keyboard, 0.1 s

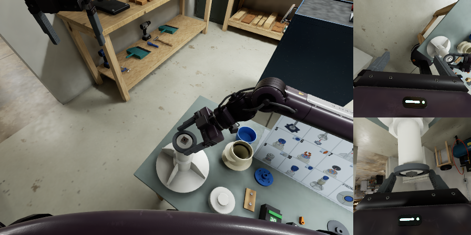R 26 488 256, -75 64 -17, 21 0 -98, 82. L -253 223 406, 0 100 0, 100 0 -5, 110. Base. Camera 1465, 0 81 58, 100 0 0

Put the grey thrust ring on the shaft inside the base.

R> f11 x10
